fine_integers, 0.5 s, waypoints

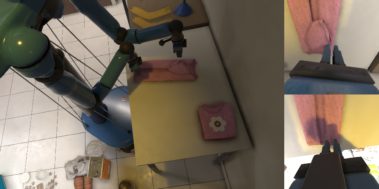R 313 49 73, 9 1 -100, 17 -99 0, 15. L 558 150 82, 10 -1 -100, 8 100 0, 13. Base. Camera 512 -594 1108, -15 42 -89, 99 4 -14
31284,4926,7291,-31213,-2630,-1453,1534,55837,15011,8161,1191,30430,-59,1307,0,0,0

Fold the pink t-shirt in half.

43421,2071,7621,-29422,-10331,-773,2279,58567,15400,8080,9424,29360,-353,2307,-1,-1,-1
